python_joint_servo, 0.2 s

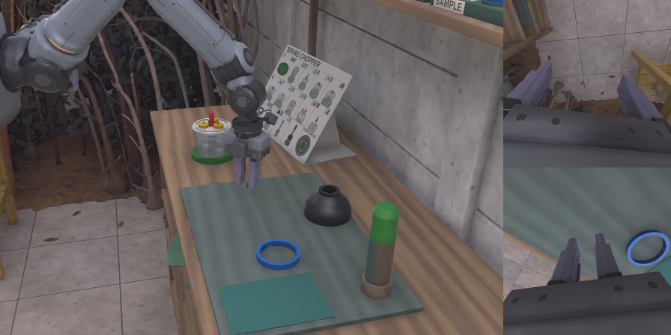R joints 27 141 -94 110 -28 27 -80, 5 -687 128, 1 1 -100, -45 -89 -1, 25. L joints 63 -20 -10 40 -1 -105 23, 666 -11 140, 0 0 -100, 0 100 0, 94. Torso joints 735. Base. Camera -1105 -729 716, 89 3 -45, 3 -100 0
right.servo_j([0.474, 2.466, -1.636, 1.922, -0.485, 0.478, -1.394])
right.gripper.move(0.025)
left.servo_j([1.104, -0.352, -0.167, 0.705, -0.014, -1.840, 0.401])
left.gripper.move(0.094)
torso.move(0.735)
base.move(0.000, 0.000, 0.000)

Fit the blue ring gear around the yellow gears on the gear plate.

right.servo_j([0.512, 2.459, -1.772, 1.845, -0.437, 0.498, -1.440])
left.servo_j([1.104, -0.352, -0.168, 0.705, -0.014, -1.840, 0.402])
